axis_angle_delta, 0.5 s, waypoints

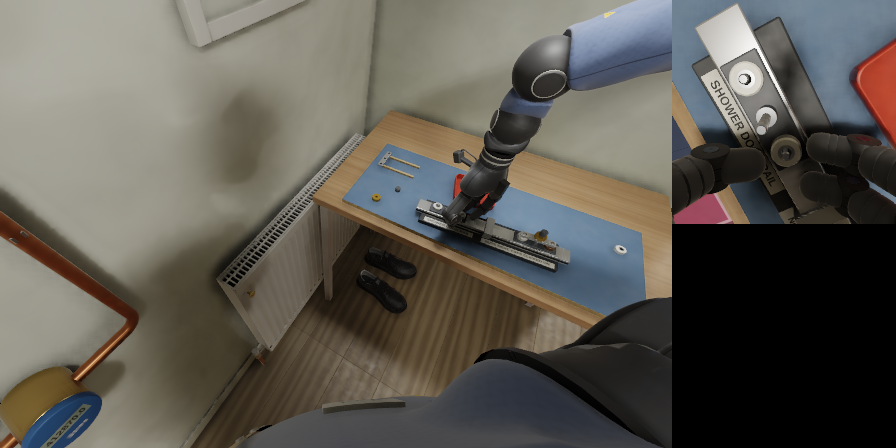R 501 -446 52, 0 1 -100, 29 -96 -1, 26, tips 0 -25 158, 15 25 160, -15 22 160. Base. Camera 139 -15 606, 60 -17 -78, -26 -96 1

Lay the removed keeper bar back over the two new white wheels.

position: 0.6 0.2 5.2; rotation: -0.06 -0.02 -1.00 4.7; gripper: 2.5; thumb: 0.0 0.1 0.0; index: 0.0 -0.2 0.0; middle: 0.0 0.0 0.0
base: 0.0 0.0 0.0
